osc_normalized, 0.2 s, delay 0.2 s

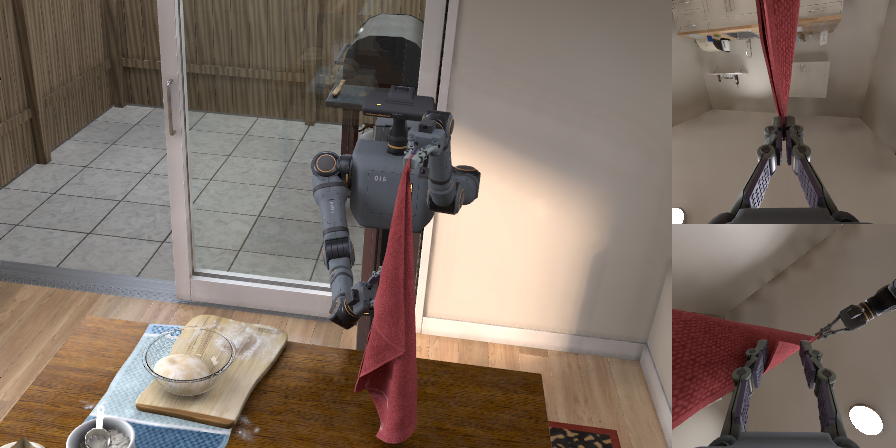R 712 40 436, 40 50 77, -78 -27 57, 43. L 758 67 769, 98 -21 -4, 21 98 0, 2. Camera 2259 110 1376, -88 -12 -46, -15 99 4

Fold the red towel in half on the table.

[0.003, -0.002, 0.001, -0.007, 0.001, 0.001, 0.95, 0.000, 0.000, 0.000, 0.000, 0.000, 0.000, 1.00]
